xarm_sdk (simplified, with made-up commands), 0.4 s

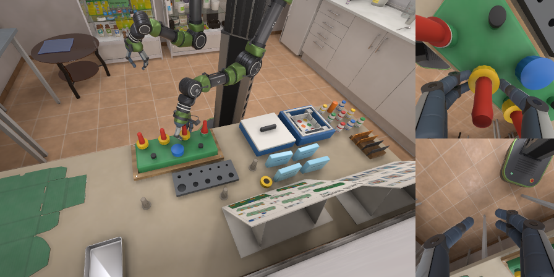R 396 -391 212, 0 0 -100, -37 93 0, 37, tips 0 -28 146, 12 27 147, -12 26 147. L 597 45 96, -1 0 -100, 100 0 -1, 44, tips 0 31 145, 12 -31 146, -12 -30 146. Base. Camera 1076 427 814, -56 -29 -78, -51 86 4
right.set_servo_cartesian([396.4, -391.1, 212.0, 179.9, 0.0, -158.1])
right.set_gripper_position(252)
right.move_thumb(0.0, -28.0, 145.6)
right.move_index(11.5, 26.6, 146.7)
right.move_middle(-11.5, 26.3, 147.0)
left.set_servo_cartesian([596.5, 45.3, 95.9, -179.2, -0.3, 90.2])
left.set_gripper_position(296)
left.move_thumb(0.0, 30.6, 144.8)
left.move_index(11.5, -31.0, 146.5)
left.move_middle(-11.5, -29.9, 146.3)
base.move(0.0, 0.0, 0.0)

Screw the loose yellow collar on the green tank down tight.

right.set_servo_cartesian([396.5, -391.0, 212.0, 180.0, 0.0, -158.1])
right.set_gripper_position(253)
right.move_thumb(0.0, -28.9, 145.6)
right.move_index(11.5, 27.1, 146.8)
right.move_middle(-11.5, 26.2, 147.0)
left.set_servo_cartesian([597.5, 45.9, 96.9, -179.9, 0.2, 87.0])
left.set_gripper_position(348)
left.move_thumb(0.0, 34.5, 144.9)
left.move_index(11.5, -35.3, 146.5)
left.move_middle(-11.5, -34.1, 146.3)
base.move(0.1, -0.1, 0.0)
